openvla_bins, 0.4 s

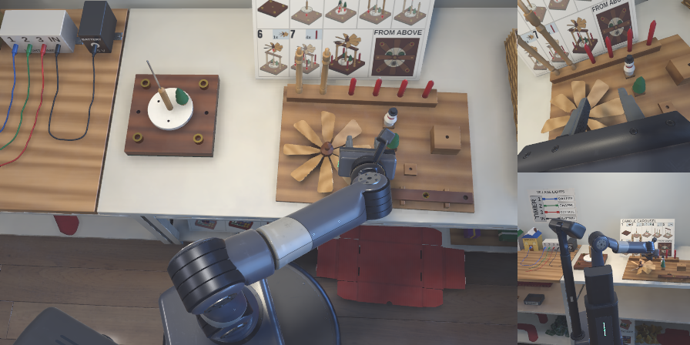R 229 -66 1100, 11 -49 87, 99 7 -9, 49. Base. Camera 1156, -7 -34 -94

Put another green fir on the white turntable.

178 133 154 131 144 170 114 128 128 128
